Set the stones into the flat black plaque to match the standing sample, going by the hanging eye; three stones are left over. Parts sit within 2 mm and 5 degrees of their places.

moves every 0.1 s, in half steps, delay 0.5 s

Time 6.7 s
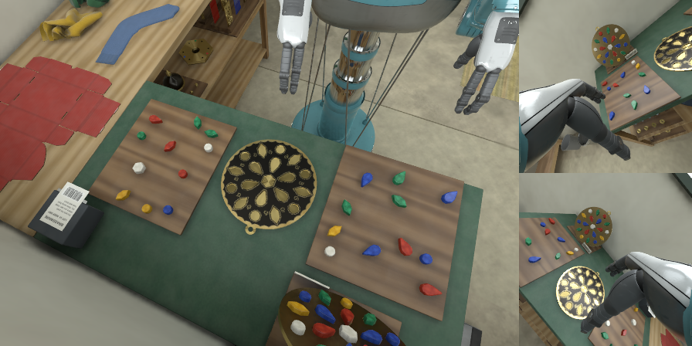C566 R510607353500600500480500402096t515488623i521606624m504606625e453578412 L596621347500600500520500598096t515512623i521394624m504394625e629629405

hold
B502497498
B506488493
B511476487
B517464481
B522455476
B524448473
B525444470
B526443470
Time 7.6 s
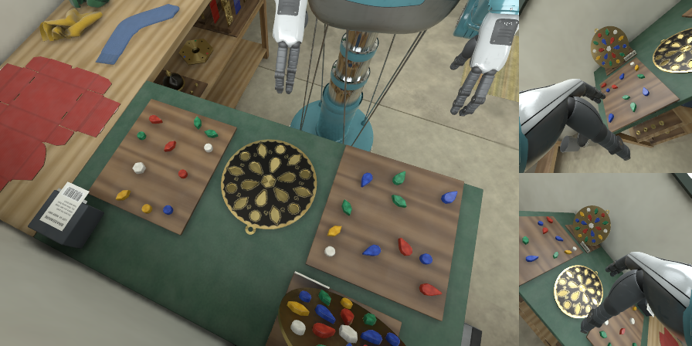C566 R506606353500600500479500402096t515488623i521606624m504606625e450578413 L592621346500600500521500598096t515512623i521394624m504394625e627629403

B526446471
B523451473
B519458477
B515467482
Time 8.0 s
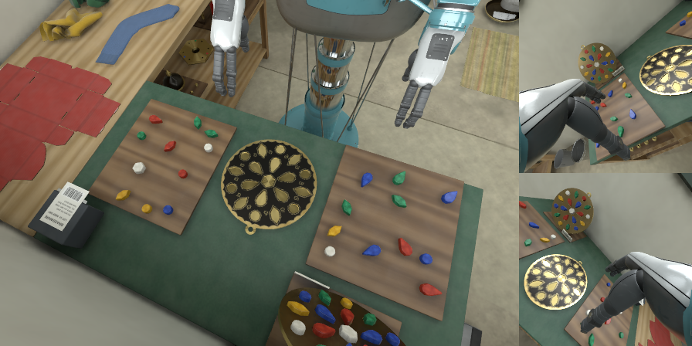C566 R476607353500600500472500404096t515488623i521606624m504606625e428578417 L562621340500600500528500596096t515512623i521394624m504394625e604629395

B511478488
B505490494
hold
hold
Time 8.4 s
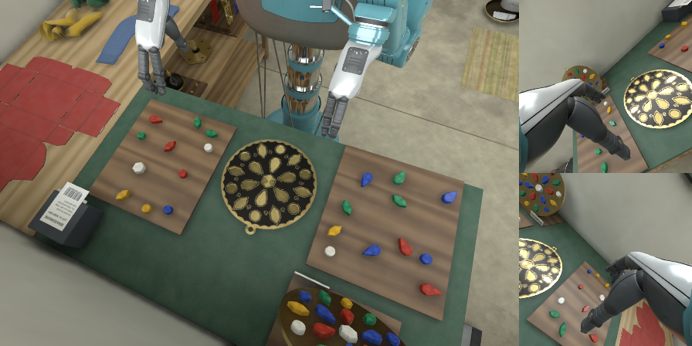C566 R443607357500600500464500407096t515488623i521606624m504606625e400578424 L527621336500600500536500593096t515512623i521394624m504394625e573629387

hold
hold
hold
hold
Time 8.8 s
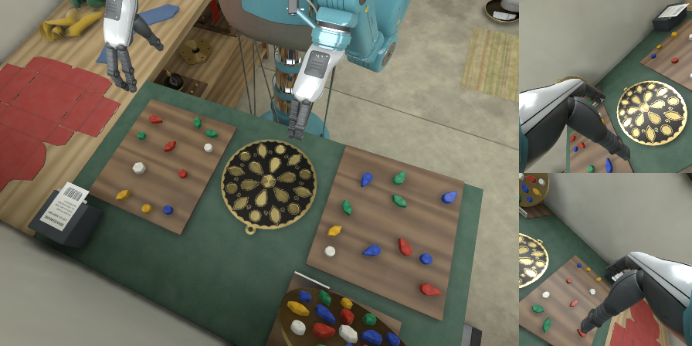C566 R431607359500600500461500408096t515488623i521606624m504606625e388578429 L515621335500600500539500592096t515512623i521394624m504394625e560629385

hold
hold
hold
Le494502506
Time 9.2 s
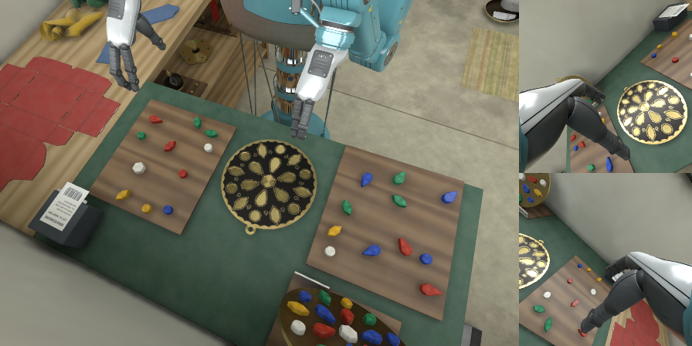C566 R432607359500600500461500408096t515488623i521606624m504606625e389578428 L516621335500600500539500592096t515512623i521394624m504394625e560629385

Le481504513
Le473504519
hold
Le488502507
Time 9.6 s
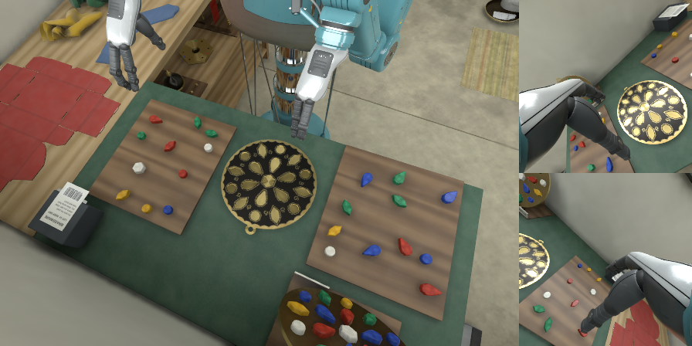C566 R432607359500600500461500408096t515488623i521606624m504606625e389578428 L516621335500600500539500592096t515512623i521394624m504394625e560629385

hold
hold
hold
hold
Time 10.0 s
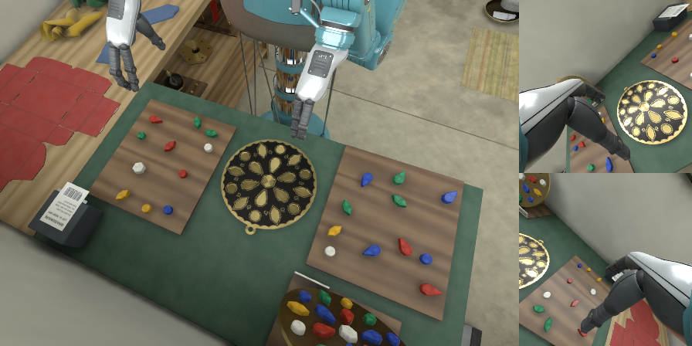C566 R432607359500600500461500408096t515488623i521606624m504606625e389578428 L516621335500600500539500592096t515512623i521394624m504394625e557630387

L494498496498502500500
L480492491494504502500e509496480
L463486484490506504500e520492461
L449486480486508505500e529486445
L439488479484510507500e537480432
L435496481486512507500e546470420
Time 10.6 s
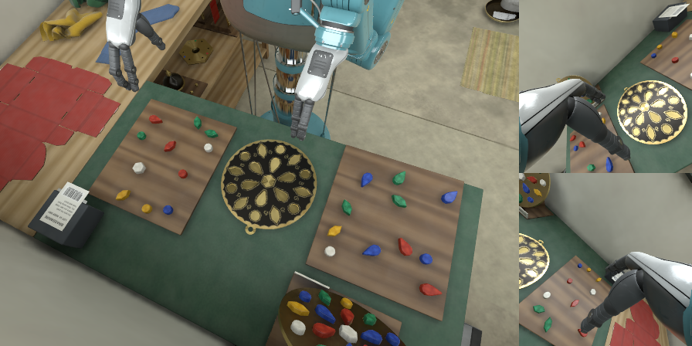C566 R432607359500600500461500408096t515488623i521606624m504606625e389578428 L516621335500600500539500592096t515512623i521394624m504394625e555630388

L437510481488510505500e554458413
L451530478492506502500e562446411
L473550473498502500500e568436413
L500568464506494498500e574426419
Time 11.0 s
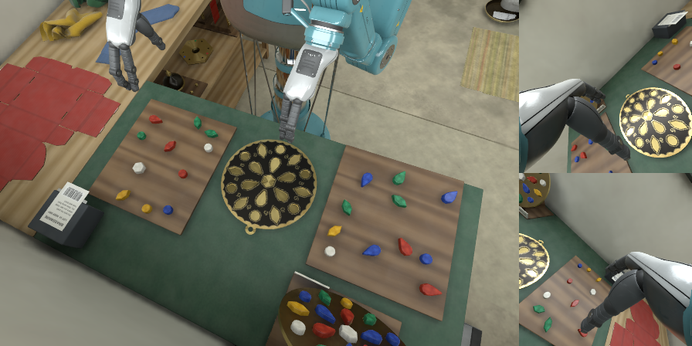C566 R432607359500600500461500408096t515488623i521606624m504606625e389578428 L509619332498600493543507590096t515512623i521394624m504394625e559628381

L532580452510484498500e579418430
L563584439512474499500e581414442
L591580430514464499500e578416456
L608568429514458499500e574420470
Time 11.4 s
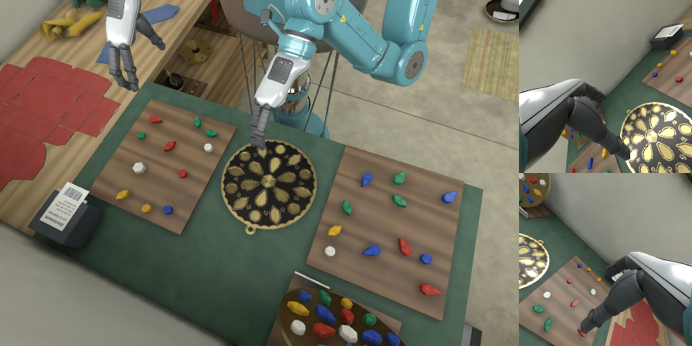C566 R432607359500600500461500408096t515488623i521606624m504606625e389578428 L496621328495599484548516586096t515512623i521394624m504394625e569620363

L613556433514458501500e565428483
L611542441510460502500e556438493
L596530453506464502500e546452498
L574520466504472502500e532466500
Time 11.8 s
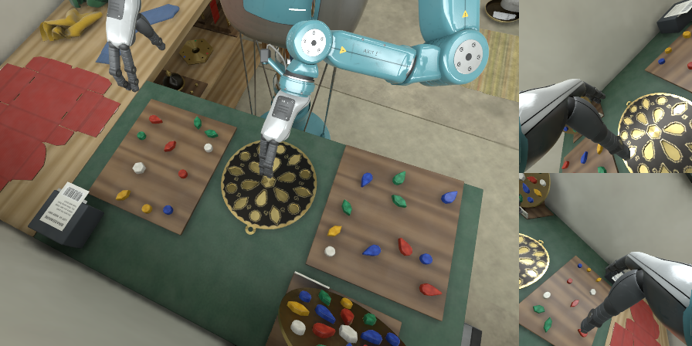C566 R432607359500600500461500408096t515488623i521606624m504606625e389578428 L501636318499599489539511591096t515512623i521394624m504394625e584604348

L543510480502482500500e518480501
L518502493
L504500498
L500500500500500500500
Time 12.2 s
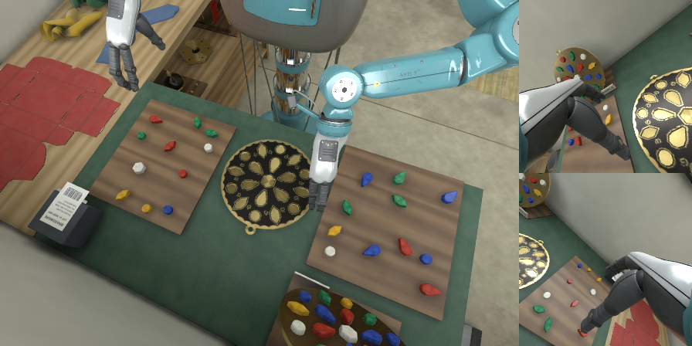C566 R432607359500600500461500408096t515488623i521606624m504606625e389578428 L524649305501600498511502599096t515512623i521394624m504394625e598589344

hold
hold
hold
R500504500e502510498
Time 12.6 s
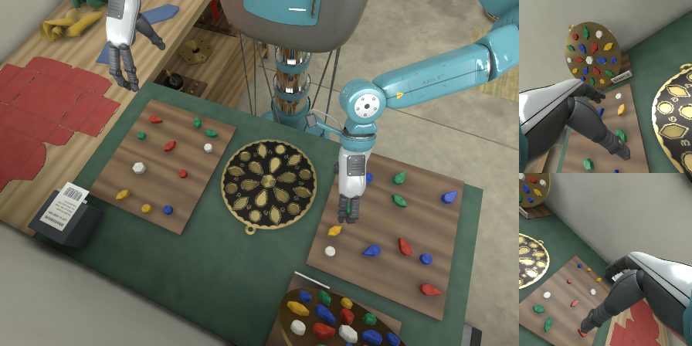C566 R432607359500600500461500408096t515488623i521606624m504606625e389578428 L535651300500600500496500600096t515512623i521394624m504394625e602584344

R500508500e502520498
R500514500e504526496
R500516500e504528496 L500498500e504508496
R500520500e502532496 Le504510496
R500526500e502536496 L500498500e504514496
R500530500e502540496 Le506516494
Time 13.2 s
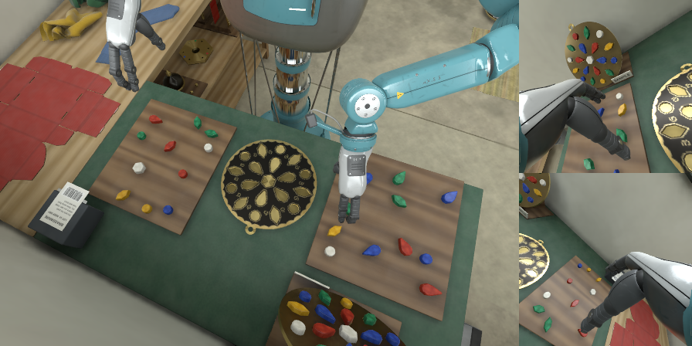C566 R432607359500600500461500408096t515488623i521606624m504606625e389579428 L535651300500600500496500600096t515512623i521394624m504394625e602584344

R500532500e502544494 Le506518494
R500534500e502548494 Le506522494
R500538500e502550492 Le506524494
R500542500e500552492 Le506526492
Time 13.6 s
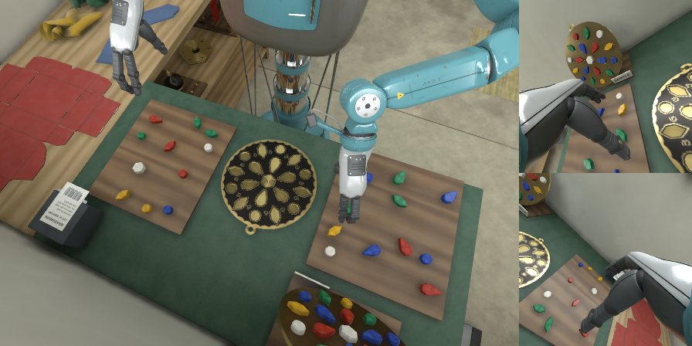C566 R432610359500600500461500408096t515488623i521606624m504606625e389585428 L535651300500600500496500600096t515512623i521394624m504394625e603586344

R500542498e500554492 L500498500e506526492
R500544498e500554492 Le504526492
R500546500e500554494 Le504526490
R500548500e500556492 Le502528490
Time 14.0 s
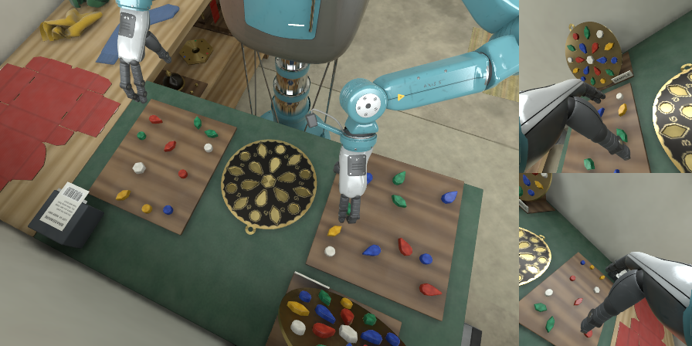C566 R432617359500600500461500408096t515488623i521606624m504606625e390594427 L535651300500600500496500600096t515512623i521394624m504394625e605590343

R500548500e500558492 Le502530490
R500546500e500558492 Le502530490
R500546500e500556492 Le500530490
R500546500e500554492 L500500500e500528490
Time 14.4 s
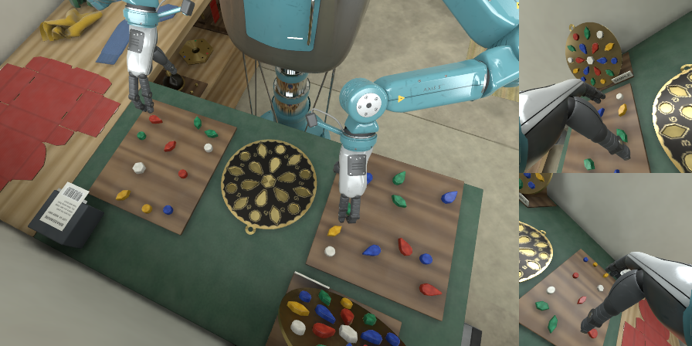C566 R432626359500600500461500408096t515488623i521606624m504606625e390605425 L535651300500600500496500600096t515512623i521394624m504394625e606596341

R500544500e500554492 Le500528490
R500542500e500554490 Le501528488
R500542500e501554488 Le499528488
R500538500e499552486 Le499528488
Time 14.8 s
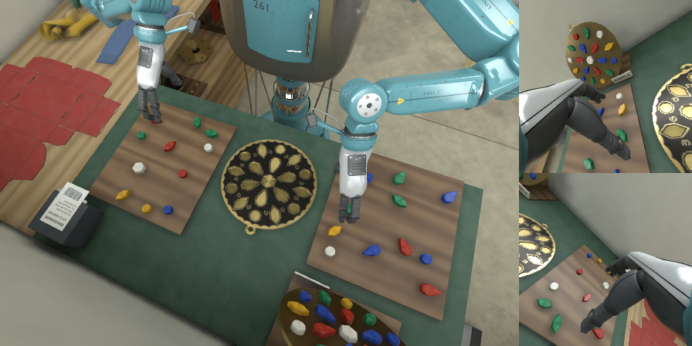C566 R432636359500600500461500408096t515488623i521606624m504606625e390617424 L535651300500600500497500600096t515512623i521394624m504394625e606602339

R500534500e499550484 L500502500e497528486
R500530500e501544486 Le497526488
R500528500e501538488 Le496522490
R500524500e502532492 Le498516492
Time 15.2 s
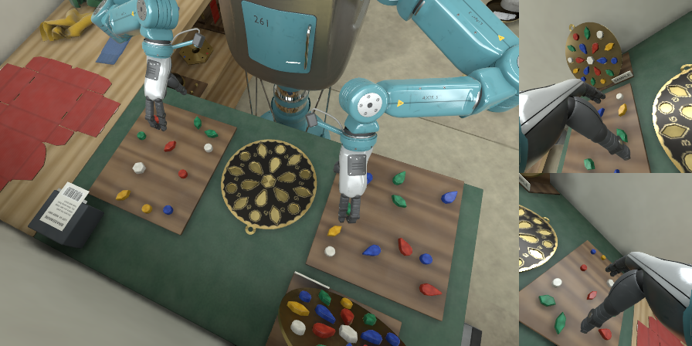C566 R432645359500600500461500408096t515488623i521606624m504606625e390628423 L535651300500600500496500600096t515512623i521394624m504394625e607608337

R500522500e502530494 Le498514494
R500516500e508530492
R500512500e514534491 L500502500
R500508498e514528493
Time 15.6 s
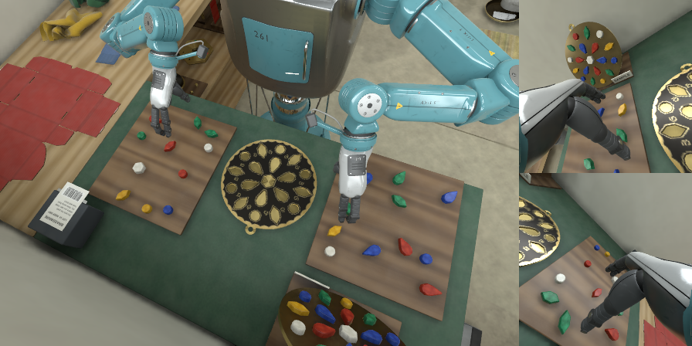C566 R432653359500600500461500408096t515488623i521606624m504606625e390639420 L535651300500600500496500600096t515512623i521394624m504394625e606614334

hold
hold
hold
Lm500501500
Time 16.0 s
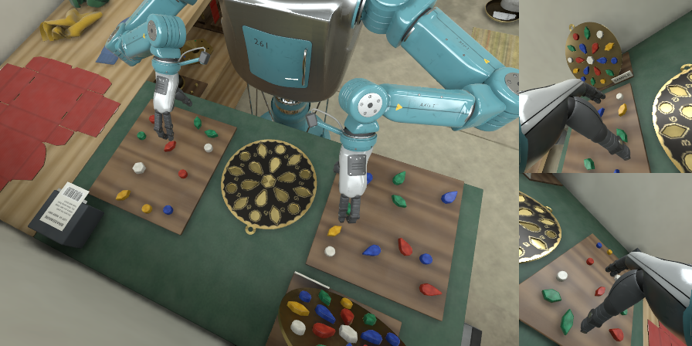C566 R432657359500600500461500408096t515488623i521606624m504606625e390646418 L535651300500600500496500600096t515512623i521394624m504394625e606617333

R500502496500498500500t500506501i500494501m500494500 L500504498t500494501i500506501m500506500
R500504492500494500500t500511501i500489501m500488500e492488504 L500508496500496500500t500489501i500511501m500512500
R499506486500490500500t500511501i500488501m500488500e486482507 L498512492500492500500t500488501i500512501m500512500
R499510478500486500500t500512500i500488500m500488500e488484509 L499516488500490500500t500487500i500512500m500512500
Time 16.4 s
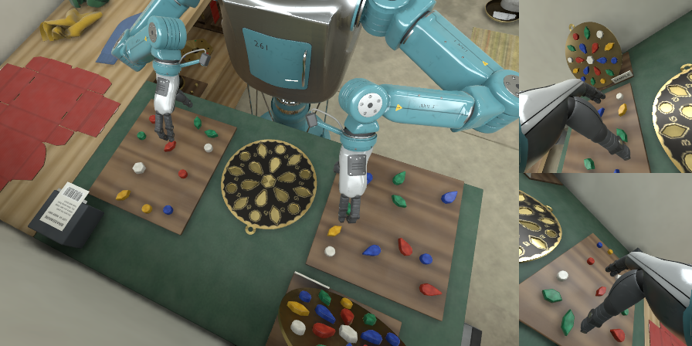C566 R432658358500600500461500408096t515488623i521606624m504606625e392649417 L535651300500600500496500600096t515512623i521394624m504394625e606617332

R499512472500482500500t500512500i500489500m500488500e494492508 L499520486500488500500t500488500i500511500m500512500
R500514468500480500500t500512500i500489500m500488500 L501522484500486500500t500488500i500511500m500512500
R500514468500478498500t500512500i500489500m500488500 L499522482500484500500t500487500i500511500m500512500
R500514468500478498500t500511500i500489500m500488500 L499522482500484500500t500489500i500511500m500512500
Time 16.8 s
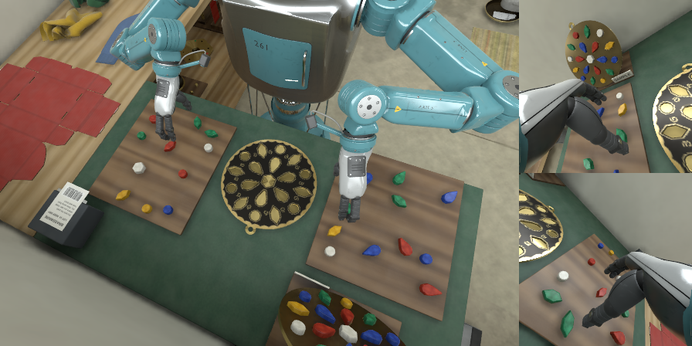C566 R432658357500600500463500407086t515496624i521597626m504598625e391648417 L535652299500600500495500600086t515504624i521403626m504402625e606618332

R500514466500478500500t500510500i500490500m500489500 L499522484500486500500t500490500i500511500m500511500
R500514466498478500500t500507500i500494500m500495500 L501522484500486500500t500497500i500506500m500505500
R500514466498478500500t500502500i500497500m500497500 L501522482500484500500t500498500i500504500m500503500
R498514468500478500500t500499500i500498500 L499522484500484500500t500501500
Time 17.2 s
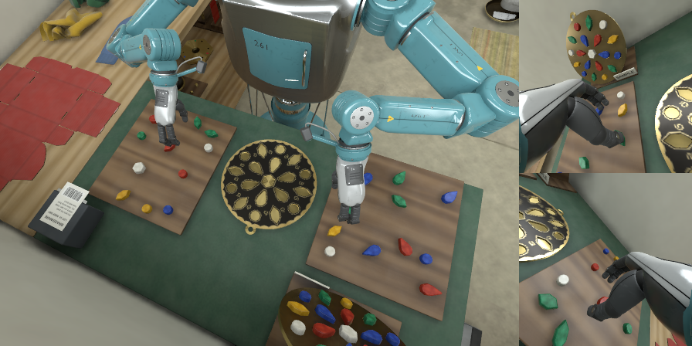C566 R432661351500600501476500403058t515510624i521583626m504583625e390646419 L535656296500600500485500599057t515489624i521417626m504417625e603619331

R500514468500478500500t500503499i500496499m500497499 L499522484500486500500t500496499i500504499m500502499
R500514468498480500500t500502500i500499500m500499500 L499522484500486500500t500498500i500501500m500501500
R500514468498480500500i500501500 L499522484500484500500t500498500i500501500m500501500
R500512466500478500500 L499522482500484500500t500495500i500503500m500502500
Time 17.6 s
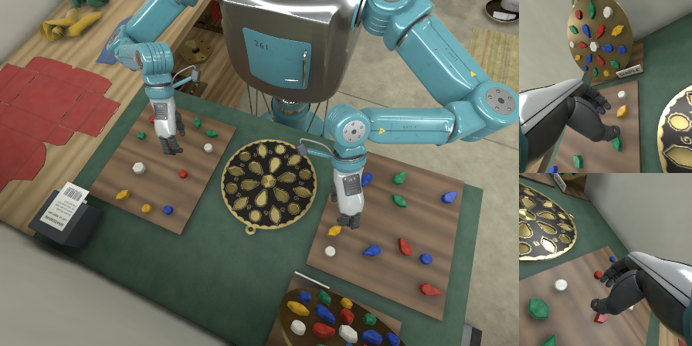C566 R432664344500600500492500400036t515521624i521572626m504572625e390646418 L535661293500600500475500597036t515480625i521429626m504428625e600622330

R500512466500478498500 L499520482500486500500t500499500i500499500m500499500
R500512468500480498500 L499520484500486500500m500499500
R499510472498482500500 L499516486500486500500
R499508474498484500500 L499512486500488500500
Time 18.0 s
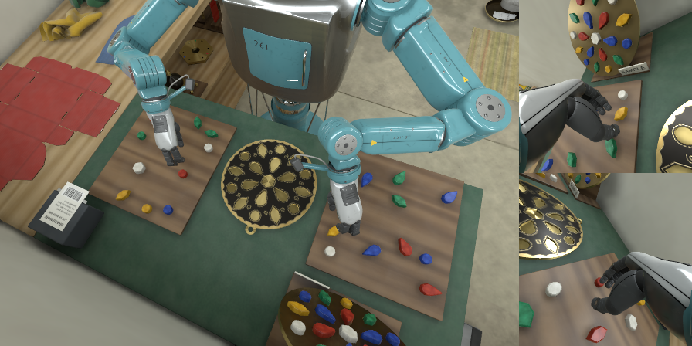C566 R432667338500600500507500400032t515522624i521569625m504570625e391646417 L534665289500600501464499593032t515477624i521431625m504430625e597624328

R499506482500488500500 L500506490498492500500
R498504490500492500500 L500504494498496500500
L500502498500498500500
R500500498 L500500500
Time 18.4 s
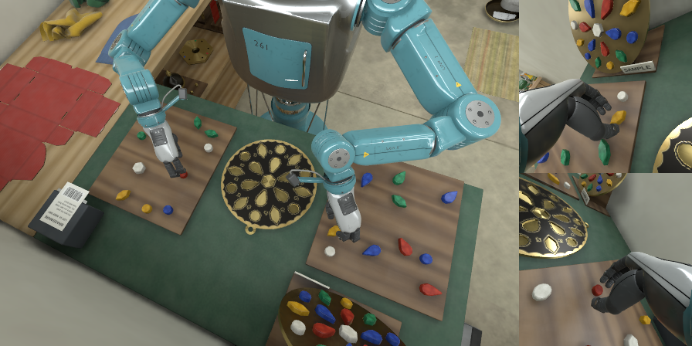C566 R432669331500600501522501403033t515522624i521571625m504571625e392646413 L534669286500600501454499589031t515476624i521430625m504430625e594626327

hold
hold
hold
L498512496500502500500
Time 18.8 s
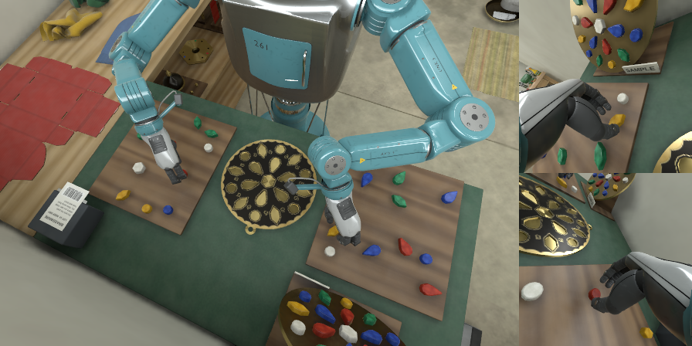C566 R432670327500600500530500405033t515522624i521571625m504571625e393646411 L534671284500600500450500586032t515476624i521430625m504430625e592627327

L496524494
L496530496498502498500
L498526500
L500516502
L500506500
hold
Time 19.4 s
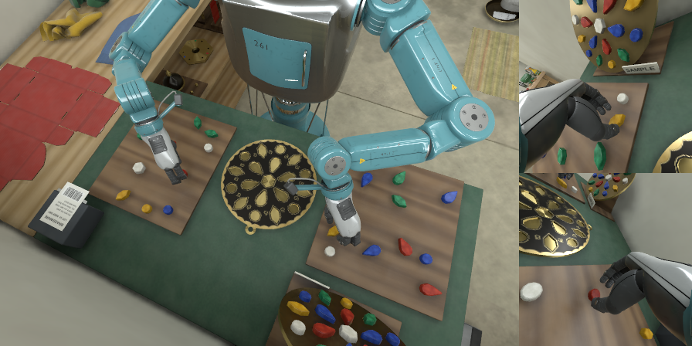C566 R432670327500600500530500405033t515522624i521571625m504571625e393646411 L534671284500600500450499587032t515476624i521430625m504430625e591628327

hold
L502500502t500498500i500503500m500503500
Lt500495500i500505500m500505500
Li500505500
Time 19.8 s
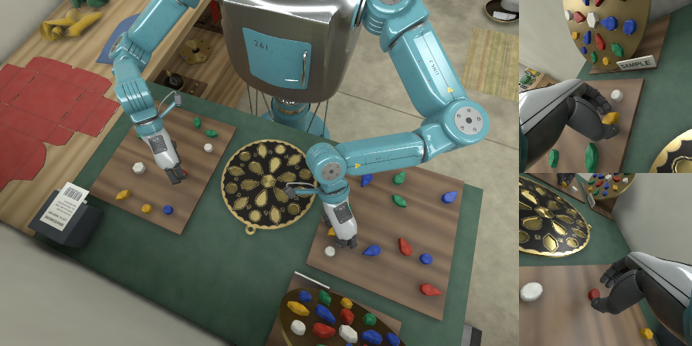C566 R432670327500600500530500405033t515522624i521571625m504571625e393646411 L534676283501600500451501587032t515476624i521430625m504430625e591630327

L502500500t500496500i500505500m500505500
Lt500496500i500505500m500505500
Lt500496500i500505500m500505500
Lt500501500i500501500m500505500
Lt500497499i500503499m500500499
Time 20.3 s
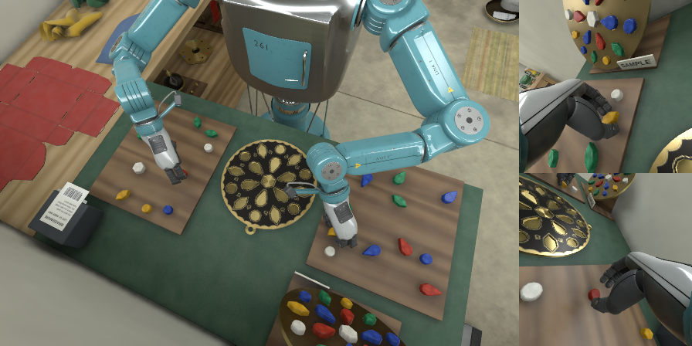C566 R432670327500600500530500405033t515522624i521571625m504571625e393646411 L534677284501600500451501587028t515475624i521432625m504432625e591630327

Lt500493498i500505498m500501499
L500498500t501488497i500507498m500501499
L500490500
L498480502500502502500m500503499
